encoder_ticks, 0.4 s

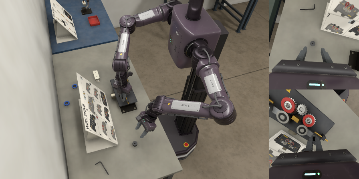R joints 83 -2 -105 71 -74 -2 115, 458 69 105, 0 0 -100, -75 66 -1, 9. L joints 84 87 -114 125 -44 -36 -50, 407 354 122, 43 11 -90, 25 -97 0, 50. Torso joints 892. Base. Camera 551 923 1224, -12 -62 -77, -98 20 0
2993,2020,852,2859,1209,2022,3362,9,3000,3035,749,3476,1550,1638,1478,50,892,0,0,2048

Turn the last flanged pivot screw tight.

2965,2023,889,2844,1183,1988,3747,22,2999,3033,748,3474,1552,1637,1477,50,892,0,0,2048
